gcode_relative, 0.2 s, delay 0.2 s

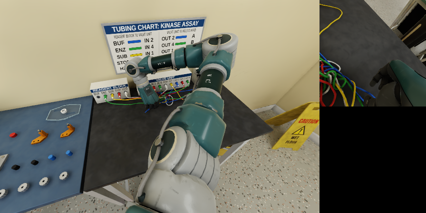R 251 -504 60, 12 -25 -96, -81 54 -25, 11, tips 15 28 124, 15 65 125, 6 44 74, -10 40 66, -21 39 60. Base. Head -72 46. Camera 75 -82 518, 21 -66 -72, -95 -31 0

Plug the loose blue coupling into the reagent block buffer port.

G91 G1 X0.6 Y-1.3 Z-4.3 A0.0 B0.0 C0.0 S11.3
